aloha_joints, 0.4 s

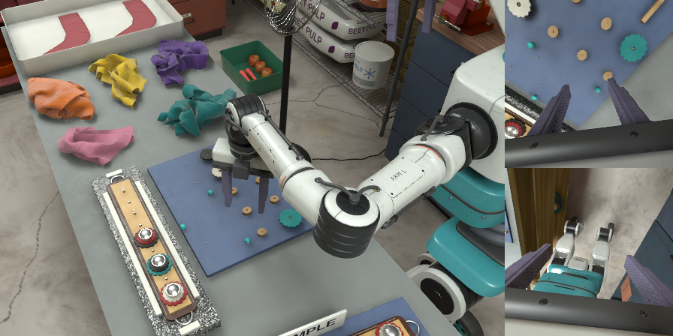R joints 118 22 -96 74 -47 105 -122, 425 -85 280, -29 12 -95, -2 -99 -12, 128. L joints 62 106 -60 112 97 -89 -40, 293 526 104, 1 1 -100, -74 -67 -1, 65. Torso joints 356. Base. Camera -301 910 923, 59 -40 -71, -56 -83 0
[1.082, 1.858, -1.054, 1.958, 1.699, -1.557, -0.699, 0.51, 2.063, 0.386, -1.678, 1.297, -0.828, 1.838, -2.137, 1.00, 0.356, 0.000, 0.000, 0.000]

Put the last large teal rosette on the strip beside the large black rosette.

[1.062, 1.917, -1.063, 2.212, 1.718, -1.488, -0.203, 0.51, 2.063, 0.386, -1.678, 1.297, -0.828, 1.838, -2.138, 1.00, 0.356, 0.000, 0.000, 0.000]
